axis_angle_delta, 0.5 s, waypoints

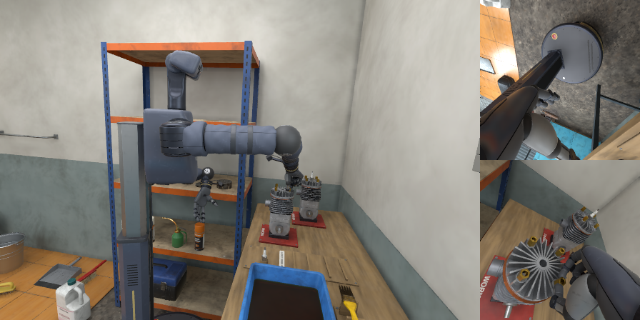R 582 56 258, 0 0 -100, 64 77 0, 2, tips 18 33 106, 18 57 108, 6 45 63, -10 43 56, -22 42 50. L 199 150 119, 26 -88 -40, 57 -20 80, 96, tips 15 12 123, 21 -106 124, 4 -106 125, -13 -107 122, -28 -104 102. Base. Camera 116 -969 602, 20 96 -18, 98 -19 5

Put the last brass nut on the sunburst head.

right position: -0.1 0.0 0.0; rotation: 0.00 0.00 -1.00 53.0; gripper: 0.0; thumb: 0.0 0.7 -0.3; index: 0.1 -0.8 -0.4; middle: 0.0 0.0 0.0; ring: 0.0 0.0 0.1; little: 0.0 0.0 0.0
left position: 0.0 0.0 0.0
base: 0.0 0.0 0.0
